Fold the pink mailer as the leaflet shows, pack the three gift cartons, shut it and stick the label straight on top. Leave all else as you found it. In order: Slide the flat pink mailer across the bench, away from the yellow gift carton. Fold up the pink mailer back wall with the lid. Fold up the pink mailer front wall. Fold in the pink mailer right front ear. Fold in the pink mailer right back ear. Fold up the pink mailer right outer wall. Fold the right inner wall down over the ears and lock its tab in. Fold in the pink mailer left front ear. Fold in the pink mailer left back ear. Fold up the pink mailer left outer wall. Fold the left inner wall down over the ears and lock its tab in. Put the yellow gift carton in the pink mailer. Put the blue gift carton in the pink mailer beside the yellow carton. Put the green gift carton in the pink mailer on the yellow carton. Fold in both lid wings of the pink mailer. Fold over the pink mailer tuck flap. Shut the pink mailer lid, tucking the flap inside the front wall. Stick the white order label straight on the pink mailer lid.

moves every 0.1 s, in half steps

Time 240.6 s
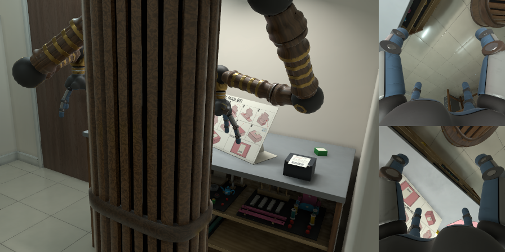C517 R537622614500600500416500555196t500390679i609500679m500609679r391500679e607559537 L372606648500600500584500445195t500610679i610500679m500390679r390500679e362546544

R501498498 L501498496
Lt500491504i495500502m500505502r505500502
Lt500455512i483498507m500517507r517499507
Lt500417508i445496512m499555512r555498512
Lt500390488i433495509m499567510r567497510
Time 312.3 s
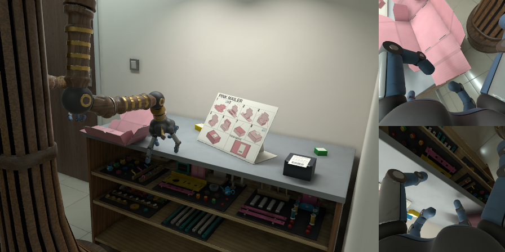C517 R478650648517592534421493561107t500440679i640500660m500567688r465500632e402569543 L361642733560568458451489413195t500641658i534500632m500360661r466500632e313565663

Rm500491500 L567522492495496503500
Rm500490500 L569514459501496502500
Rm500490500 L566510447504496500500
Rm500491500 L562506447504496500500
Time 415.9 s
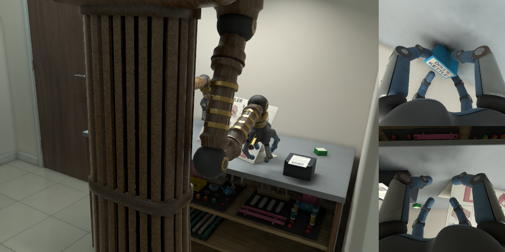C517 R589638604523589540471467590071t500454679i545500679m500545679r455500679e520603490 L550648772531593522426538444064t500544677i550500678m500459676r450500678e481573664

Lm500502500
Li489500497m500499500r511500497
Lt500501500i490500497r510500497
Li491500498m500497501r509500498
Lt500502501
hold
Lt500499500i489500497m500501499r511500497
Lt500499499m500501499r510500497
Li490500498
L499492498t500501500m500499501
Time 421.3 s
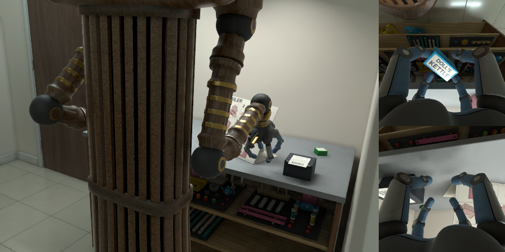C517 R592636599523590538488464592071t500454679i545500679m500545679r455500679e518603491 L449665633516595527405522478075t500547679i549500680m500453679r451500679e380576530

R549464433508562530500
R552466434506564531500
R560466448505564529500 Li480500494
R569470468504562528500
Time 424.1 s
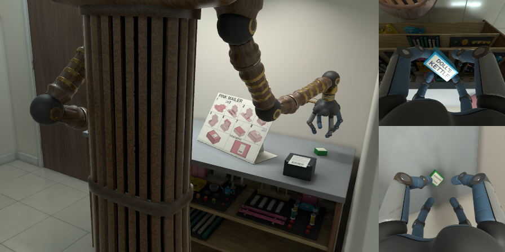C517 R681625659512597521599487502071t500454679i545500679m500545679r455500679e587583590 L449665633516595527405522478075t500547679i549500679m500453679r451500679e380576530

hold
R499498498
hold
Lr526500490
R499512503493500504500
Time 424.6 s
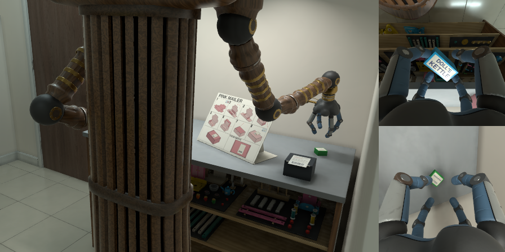C517 R681626659512597521599488502071t500454679i545500679m500545679r455500679e587583590 L449665633516595527405522478075t500547679i549500679m500453679r451500679e380576530

R503534505481500511500
R505548509472498516500 Li474500490
R504558507474498515500
R502568503482500508500 Lr527500490
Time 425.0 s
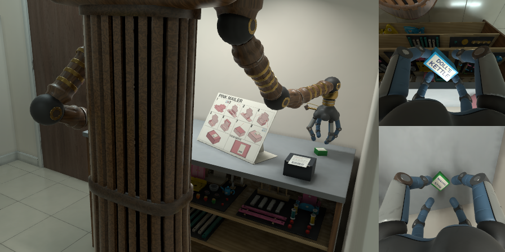C517 R682638660501600502600499504071t500454679i545500679m500545679r455500679e596571596 L450665633516595527405522478075t500547679i548500679m500453679r451500679e380576530

R500568500492500502500
R499560498
R496546498502500499500 Li473500490
R497534499
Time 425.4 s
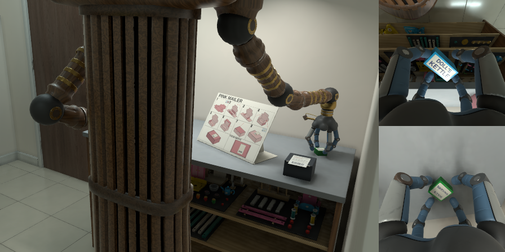C517 R682651660500600500600500504071t500454679i545500679m500545679r455500679e600568597 L449665633516595527405522478075t500547679i548500679m500453679r451500679e380576530

R497520499
Lr528501490
hold
hold
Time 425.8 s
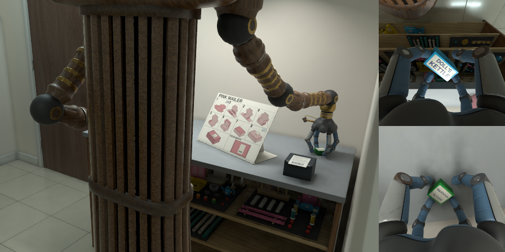C517 R682653660500600500600500504071t500454679i545500679m500545679r455500679e600568596 L449665633516595527405522478075t500547679i548500679m500453679r451501679e380576530

Lr528500489
Li472500490
R499496498 Lr529499489
R499494498
hold
Li472500489r529499489
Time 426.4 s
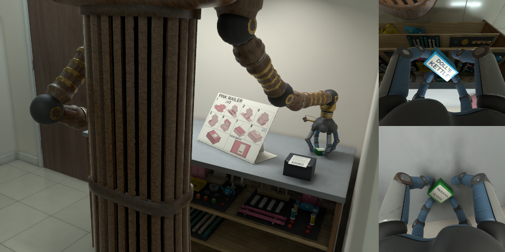C517 R682653660500600500600500504071t500454679i545500679m500545679r455500679e600568596 L449665633516595527405522478075t500547679i548500679m500453679r452500679e380576530

hold
Rt500502500i499500500m500499500r501500500 Li471500489
Rt500507500i494500500m500494500r507500500 Lr530500489
Rt500513500i489500500m500488500r512500500
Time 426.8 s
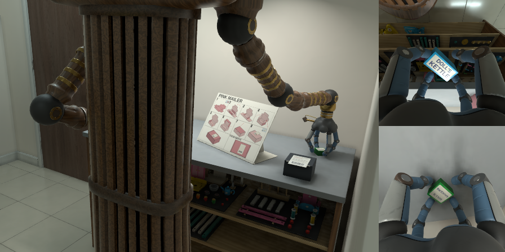C517 R682653660500600500600500504068t500457679i544500679m500544679r456500679e600568596 L449665633516595527405522478075t500547679i548500679m500453679r451500679e380576530

Rt500513500i489500500m500488500r512500500
Rt500506500i489500500m500489500r507500500
Rt500504500i495500500m500495500r506500500
Rt500502499i499500500m500499499r501500499
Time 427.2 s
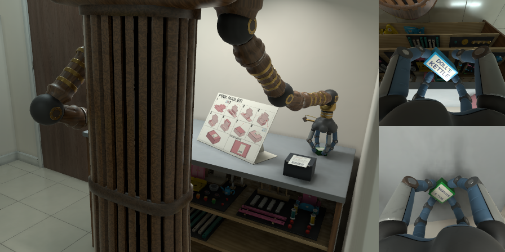C517 R682653660500600500600500504047t500467680i533500679m500534680r466500680e600568596 L449665633516595527405522478075t500547679i548500679m500453679r452500679e380576530

Rt500506498i497500498m500495498r506500498 Lr531500488
Rt500508496i492500496m500490495r510500495 Li470500489
Rt500510496i489500495m499487495r513500495 Lr531501488
Rt500509496m499487494
Rr512499495
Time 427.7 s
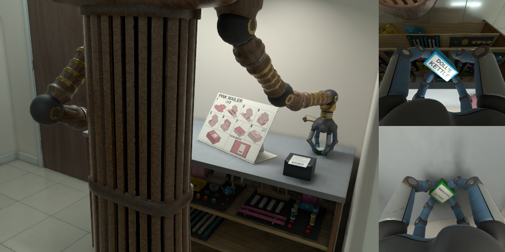C517 R682653660500600500600500504045t500469679i532500678m501533679r467501679e600568596 L449665633516595527405522478075t500547679i548500679m500453679r452500679e380576530

Li470500488
hold
Lr532500488
Li469500488
hold
Lr532499488
hold
R496480498
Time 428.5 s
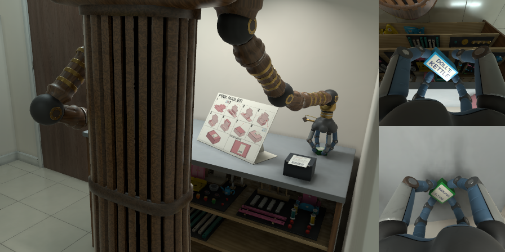C517 R682653660500600500600500504045t500469679i532500678m500533678r467500679e600568596 L449665633516595527405522478075t500547679i548500679m500453679r452500679e380576530

R496456498502500499500 Lr532500487
R494442494507498496500
R492440486514496492500 Li468500488
R489440481517496490500 Lr533500487
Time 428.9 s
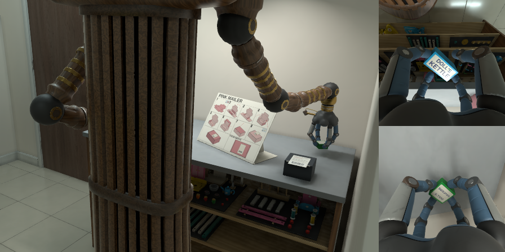C517 R681641659504600506600496505045t500469679i532500678m500533678r467500679e594575594 L449665633516595527405522478075t500547679i548500679m500453679r452500679e380576530

R483444470516492491500
R468460444511480491500
R455476417506472490500 Li468500487
R445482398506466490500
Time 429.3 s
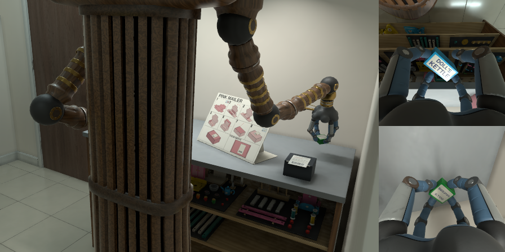C517 R675632648510598516598487518045t500469679i532500678m500533678r467500679e583590582 L449665633516595527405522478075t500547679i548500679m500453679r452500679e380576530

R438482386505460488500
R433484377502456487500 Li467500487
R432484375502456487500
R433486377502458487500
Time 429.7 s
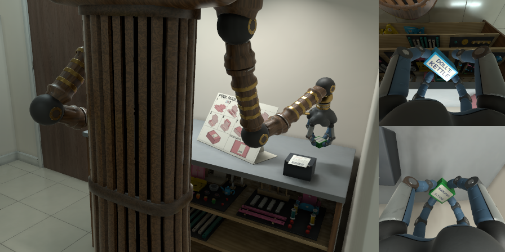C517 R661628622515596524585475546045t500469679i532500678m500533678r467500679e568604561 L449665633516595527405522478075t500547679i548500679m500453679r452500679e380576530

R433486377501458486500 Lr534500486
R433486377500454484500
R434488376499448482500
R437492381499442478500
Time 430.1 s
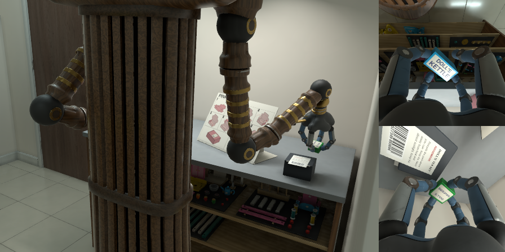C517 R646624596518593530560465572045t500469679i532500678m500533678r467500679e551611539 L449665633516595527405522478075t500547679i548500679m500453679r452500679e380576530

R441494388499436470500
R446498397499434466500 Li466500487
R452500408498434464500e411490408
R456502415497434463500e415482410
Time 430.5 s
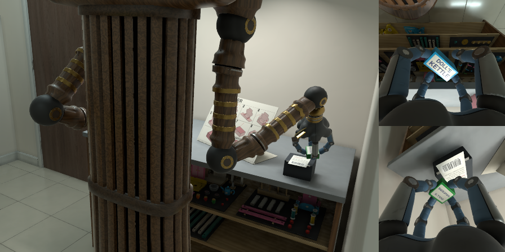C517 R634623574524588540508457590045t500469679i532500678m500533678r467500679e530611518 L449665633516595527405522478075t500547679i548500679m500453679r452500679e380576530

R459502415496436461500e412474414 Li466500486
R470502439498454471500 Lr535501486
R486500476
R498500497499496498500
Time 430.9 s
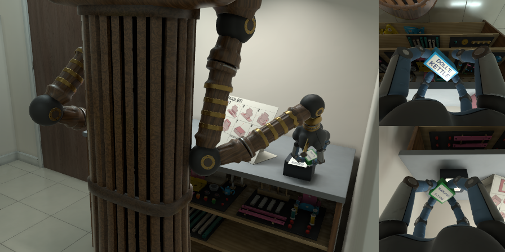C517 R627623561527584547469461587045t500469679i532500678m500533678r467500679e517607506 L449665632516595527405522478075t500547679i548500679m500453679r452501679e380576530

hold
Lr535499485
R500500500500502500500
hold
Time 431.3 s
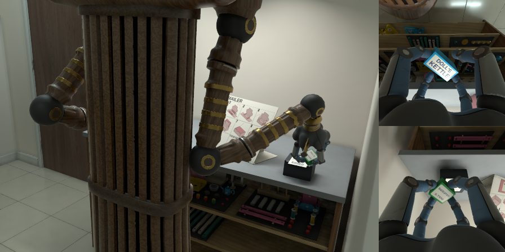C517 R628623562527584547469462587045t500469679i532500678m500533678r467500679e517607506 L449665633516595527405522478075t500547679i548500679m500453679r452500679e380576530

Li465500486 B500501500
B499502500
B499504500
B499505500
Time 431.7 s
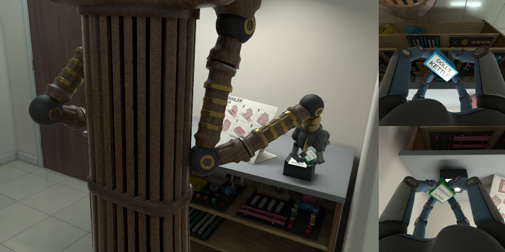C517 R627623562527584547469462587045t500469679i532500678m500533678r467500679e516607506 L449665633516595527405522478075t500547679i548500679m500453679r452500679e379576531

Li465500485r536500485 B498507500
B497508500
Rm499488495r512501494 B497508500
B498508501
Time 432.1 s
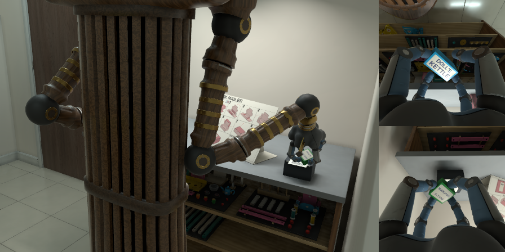C517 R623623562528584547469462587045t500469679i532500678m500533678r467500679e512607507 L445665633516595527405522478075t500547679i548500679m500453679r452500679e376576531

B498509501
R501500502 B497510500
B497510500
Li464500485 B497509500
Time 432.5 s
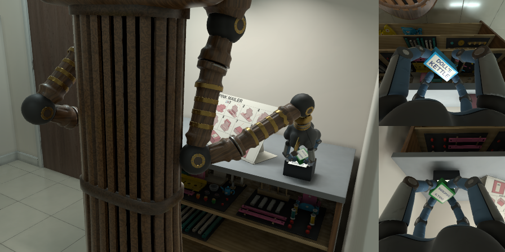C517 R619623564527584547469462587045t500469679i532500678m501533678r468501678e508607508 L441665635516595527405522477075t500547679i548500679m500453679r452500679e372576532

B497509500
Lr536500484 B498508500
B498507500
Lr537500484 B498506500
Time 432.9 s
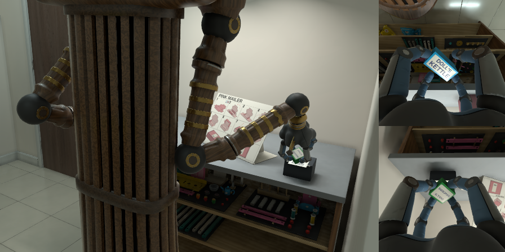C517 R615623565528584547469462587045t500469679i532500678m501533678r468501678e505607509 L437665635516595527405522477075t500547679i548500679m500453679r452500679e368576533

Rm498488495r512500495 B498506500
B499504500
Li464500484 B500502500
hold
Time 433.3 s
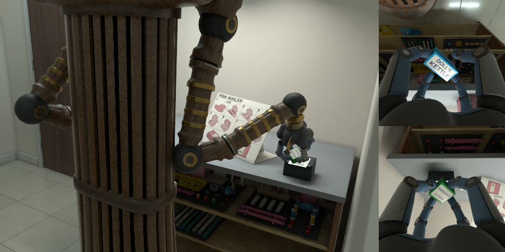C517 R613623565528584547469462587045t500469679i532500678m500533678r467501678e503607509 L435665636516595527405522477075t500547679i548500679m500453679r452500679e366576534

B500501500
B499502500
B499503500
Li463500484 B499504500
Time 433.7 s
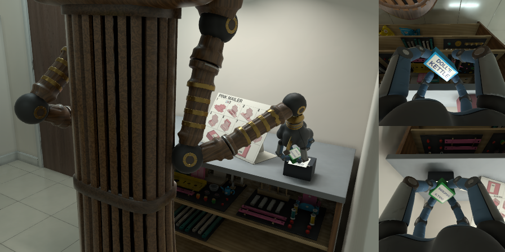C517 R613623565527584547469462587045t500469679i532500678m500533678r467501678e502607509 L435665636516595527405522477075t500547679i548500679m500453679r452500679e366576534

B499505500
B498506500
B498507501
Lr538500483 B498508501
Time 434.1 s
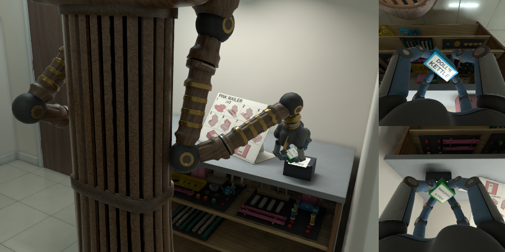C517 R610623566527584547469462587045t500469679i532500678m500533678r467501678e499607510 L432665637516595527405522477075t500547679i548500679m500453679r452500679e363576535

B497508500
B497509500
B497509500
B497510500
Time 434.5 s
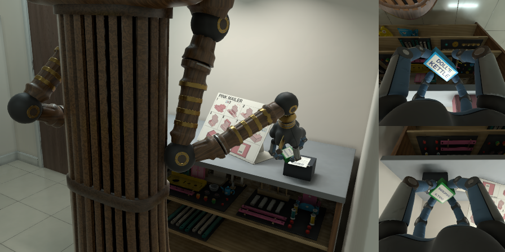C517 R606623567527584547469462587045t500469679i532500678m500533678r467501678e495607511 L428665638516595527405522477075t500547679i548500679m500453679r452500679e359576535

B497510500
B497510500
B497509500
B498509500
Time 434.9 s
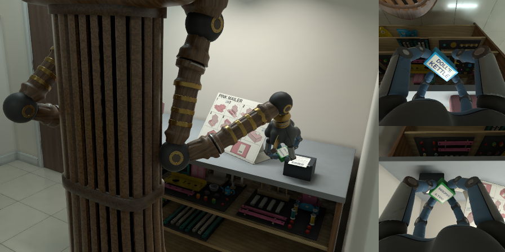C517 R602623568527584547469462587045t500469679i532500678m500533678r467501678e491607512 L423665639516595527405522477075t500547679i548500679m500453679r452500679e355576536

B498509500
Li462500483 B497509500
Rr511500496 B497509501
Lr539499483 B498508501
